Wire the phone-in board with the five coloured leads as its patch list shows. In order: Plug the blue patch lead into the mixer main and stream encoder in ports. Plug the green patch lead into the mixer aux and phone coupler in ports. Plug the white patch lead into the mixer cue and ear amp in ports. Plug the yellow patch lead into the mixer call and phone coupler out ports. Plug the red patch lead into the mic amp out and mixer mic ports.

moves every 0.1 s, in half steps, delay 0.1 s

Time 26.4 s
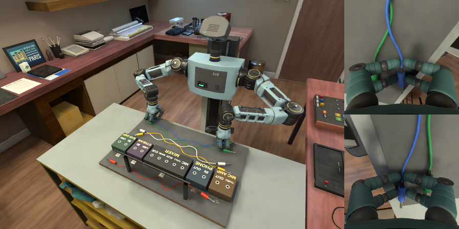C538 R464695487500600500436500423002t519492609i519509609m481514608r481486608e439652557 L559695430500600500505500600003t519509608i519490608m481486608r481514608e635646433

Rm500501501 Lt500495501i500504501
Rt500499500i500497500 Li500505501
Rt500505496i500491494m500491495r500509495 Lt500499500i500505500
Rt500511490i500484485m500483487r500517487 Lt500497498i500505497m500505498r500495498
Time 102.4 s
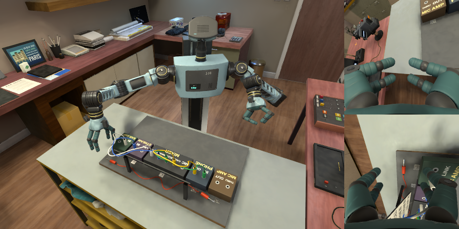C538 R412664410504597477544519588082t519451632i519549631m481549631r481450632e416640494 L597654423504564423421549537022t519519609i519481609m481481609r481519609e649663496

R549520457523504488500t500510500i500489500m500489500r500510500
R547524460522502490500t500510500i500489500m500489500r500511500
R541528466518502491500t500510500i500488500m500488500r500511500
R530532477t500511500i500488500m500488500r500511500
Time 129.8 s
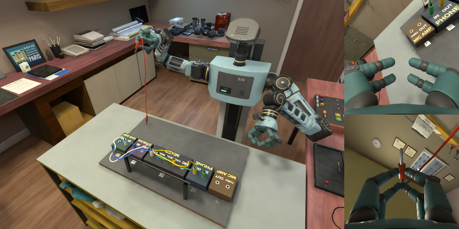C538 R462565467454482413571552452008t518489630i519513630m481504630r481494630e478627569 L585654387464564432452549572022t519519609i519481609m481481609r481519609e668663423

hold
hold
hold
hold
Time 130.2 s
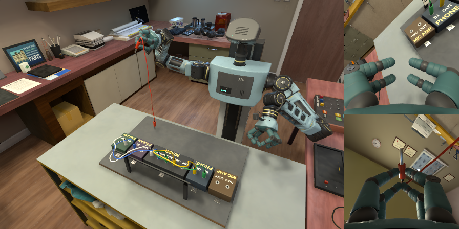C538 R462565467454482413571552452008t518489630i519513630m481504630r481494630e478627569 L585654387464564432452549572022t519519609i519481609m481481609r481519609e668663423

hold
hold
hold
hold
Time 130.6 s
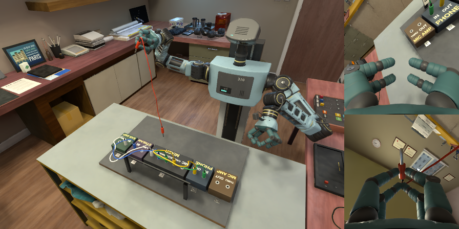C538 R462565467454482413571552452008t518489630i519513630m481504630r481494630e478627569 L585654387464564432452549572022t519519609i519481609m481481609r481519609e668663423

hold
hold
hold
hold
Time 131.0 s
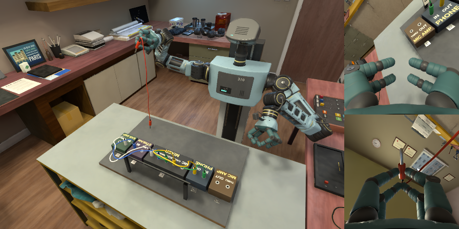C538 R462565467454482413571552452008t518489630i519513630m481504630r481494630e478627569 L585654387464564432452549572022t519519609i519481609m481481609r481519609e668663423

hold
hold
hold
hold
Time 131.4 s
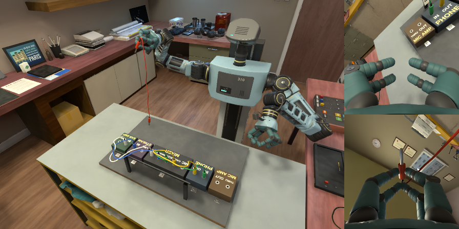C538 R462565467454482413571552452008t518489630i519513630m481504630r481494630e478627569 L585654387464564432452549572022t519519609i519481609m481481609r481519609e668663423

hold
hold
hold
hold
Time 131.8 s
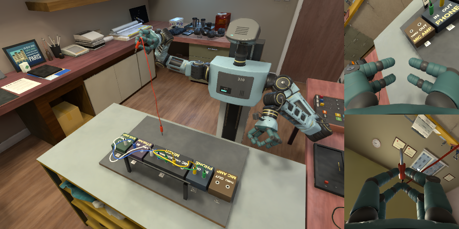C538 R462565467454482413571552452008t518489630i519513630m481504630r481494630e478627569 L585654387464564432452549572022t519519609i519481609m481481609r481519609e668663423

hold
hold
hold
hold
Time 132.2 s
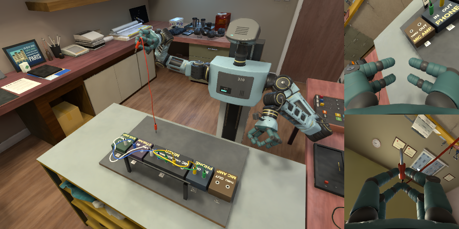C538 R462565467454482413571552452008t518489630i519513630m481504630r481494630e478627569 L585654387464564432452549572022t519519609i519481609m481481609r481519609e668663423

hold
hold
R510502499501500496500
R517506494500500489500
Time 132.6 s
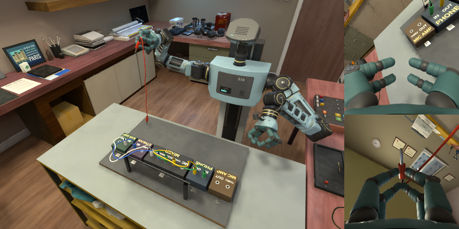C538 R462565467454482413571552452008t518489630i519513630m481504630r481494630e478627569 L585654387464564432452549572022t519519609i519481609m481481609r481519609e668663423

R534514484501500478500
R550524474499502466500
R571534462499502454500
R588544454499502443500e459478396
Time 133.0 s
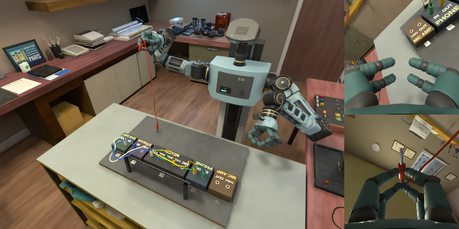C538 R466567465452487413575545452008t518489630i519513630m481504630r481494630e476626565 L585654387464564432452549572022t519519609i519481609m481481609r481519609e668663423

R598550448498502435500e460472374
R606554446499502430500e468466361
R606556446500504428500e481458356
R606558446502506427500
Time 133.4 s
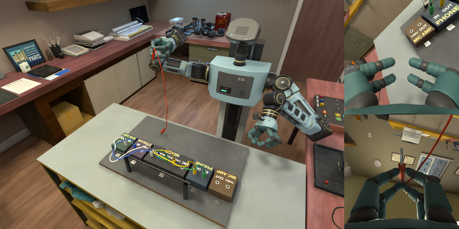C538 R480575457450503414585517451008t518489630i519513630m481504630r481494630e469623548 L585654387464564432452549572022t519519609i519481609m481481609r481519609e668663423

R602560447504510428500
R600564448507514430500e519452368 L503498501
R597568451508518432500e532442391 L509496497
R593570452510522433500e536434417 L519492493
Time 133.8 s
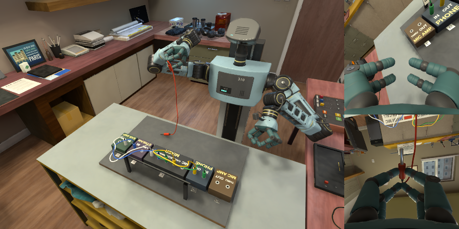C538 R496585448451524416583484447008t519489630i519513630m481504630r481494630e469616525 L585654387464564432452549572022t519519609i519481609m481481609r481519609e668663423

R590572455513524434500e541430437 L535488485
R587574457515526433500e543430449 L546484480
R583574458517528435500e546434456 L545484478
R581576459517528435500e546440462 L536486483
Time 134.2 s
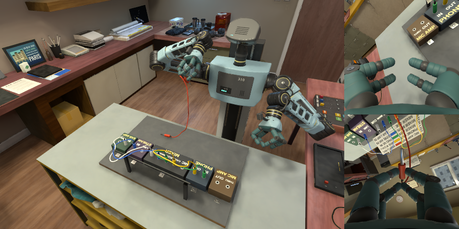C538 R509596441453544423568463437008t519489630i519513630m481504630r481494630e475605513 L589653386464564432452549572022t519520609i519481609m481481609r481519609e672662424

R580576457519528434500e543456459 L522490490
R578578457516528433500e539478448
R578580457517530435500e533500437
R580586457518530436500e530518430
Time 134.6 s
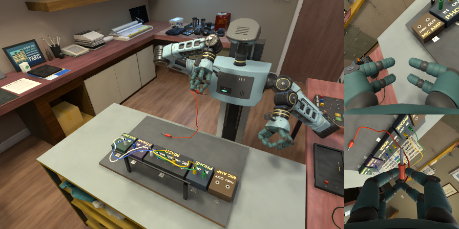C538 R524610433463568437538449423008t519489630i519513630m481504630r481494630e483597506 L594651383464564432452549572022t519519609i519481609m481481609r481519609e676660426

R580596457521532440500e530528428
R578604457520532444500
R573612459523534452500
R568618463524534460500
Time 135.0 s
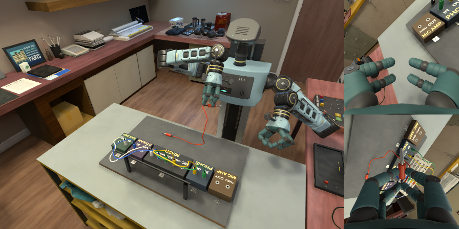C538 R535623427476583449510450414008t519489630i519513630m481504630r481494630e488600495 L594651382464564432452549572022t519519609i519481609m481481609r481519609e676660426

R562622465526534465500
R559626469526532472500
R557628469527532475500
R553628471528532477500e546558444
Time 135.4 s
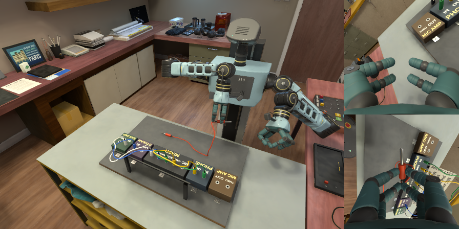C538 R548645420488594467480465408008t519489630i519513630m481504630r481494630e494607483 L594651382464564432452549572022t519519609i519481609m481481609r481519609e676660426

R549628472527530480500
R544624476528528482500
R536616481524522485500
R527606486521518488500
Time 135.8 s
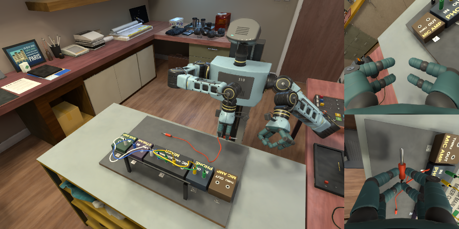C538 R556665416494599484461483409008t519489630i519513630m481504630r481494630e502617475 L595651382464564432452549572022t519519609i519481609m481481609r481519609e676660426

R518594491516512490500
R511580494513506493500
R504564499511502494500
R502548499
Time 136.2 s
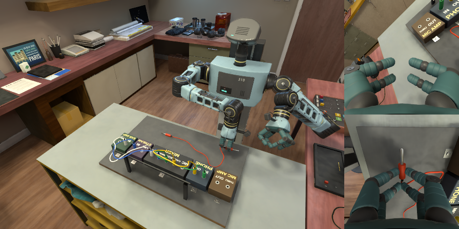C538 R560681414498600496453495412008t519489630i519513630m481504630r481494630e506626470 L594651382464564432452549572022t519519609i519481609m481481609r481519609e676660426

R501534502506500498500
R498520501
R499510503502500499500
hold
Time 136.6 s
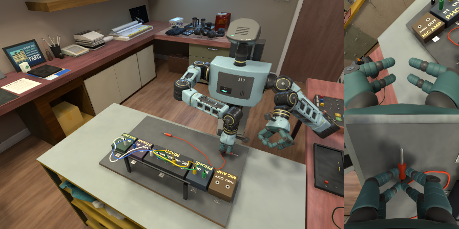C538 R560688414499600500453500412008t519489630i519513630m481504630r481494630e508630470 L594651382464564432452549572022t519519609i519481609m481481609r481519609e676660426

hold
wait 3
R497500503
R495500504 L498498505
hold
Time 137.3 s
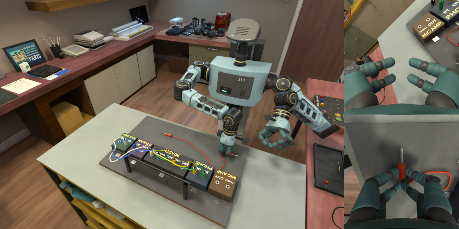C538 R560688414500600500453500412008t519489630i519513630m481504630r481494630e508630470 L594651382464564432452549572022t519519609i519481609m481481609r481519609e676660426

hold
hold
hold
Rt500511496i500480491m500481489r500518490
Rt500497502i500495499m500497499r500502499
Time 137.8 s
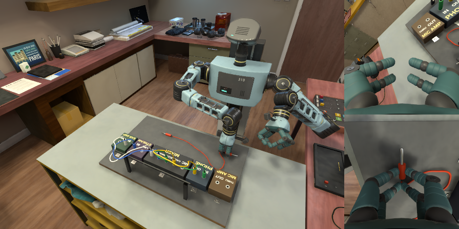C538 R560689414500600500453500412008t519489630i519513630m481504630r481494630e507630470 L594651383464564432452549572022t519519609i519481609m481481609r481519609e676660426

Rt500476507i500522506m500523506r500475507
Rt500454503i500539505m500545505r500449503
Rt500459500i500549500m500552502r500450501
Ri500537495r500460495
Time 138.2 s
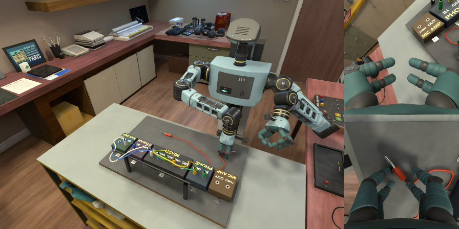C538 R560688414500600500453500412063t519458636i519537637m481524636r481466637e507630470 L594651383463564432452549572022t519519609i519481609m481481609r481519609e676660426

Rt500484496m500536497r500478495 L498500501
Rm500540490
Rt500494498m500539487
Rm500536485
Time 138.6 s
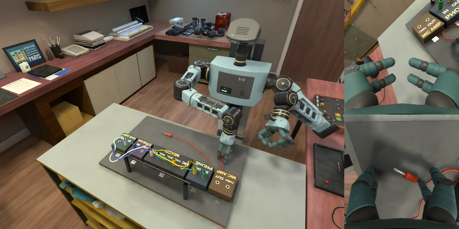C538 R560688414499600500453500412112t519435632i519565631m481557634r481436632e507630470 L594651383464564432452549572022t519519609i519481609m481481609r481519609e676660426

Rm500521489
Rm500504497
Rm500489506
Rm500485508
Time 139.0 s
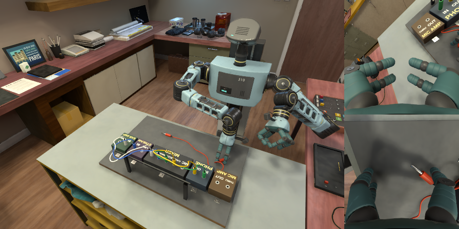C538 R560689414500600500453500412112t519434631i519566631m481582623r481435632e507630470 L594651383463564432452549572022t519519609i519481609m481481609r481519609e676660426

Rm500488506
Rm500493503
Rm500495502
Rm500495502
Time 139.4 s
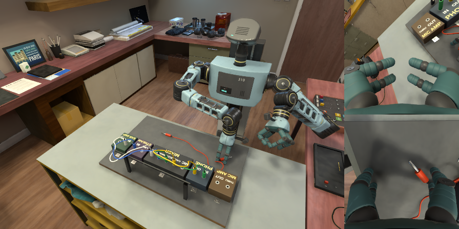C538 R560689414500600500453500412112t519434631i519566631m481569630r481435632e507630470 L594651383464564432452549572022t519519609i519481609m481481609r481519609e676660426

hold
hold
Rm500497501
hold
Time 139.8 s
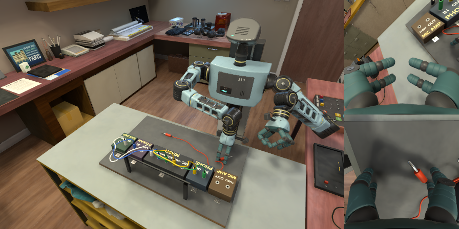C538 R560689414500600500453500412112t519434631i519566631m481566631r481435632e507630470 L594651383464564432452549572022t519519609i519481609m481481609r481519609e676660426

hold
hold
hold
hold
